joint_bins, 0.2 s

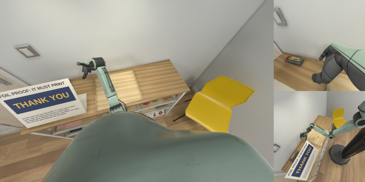R joints -5 31 94 27 -80 27, 743 207 154, 0 65 -76, 100 -3 -3, 41, tips 19 15 148, 19 97 150, 8 52 90, -14 49 79. Torso joints 634. Base. Camera 94 -24 739, 49 -18 -85, -35 -94 0

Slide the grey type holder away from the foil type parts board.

done
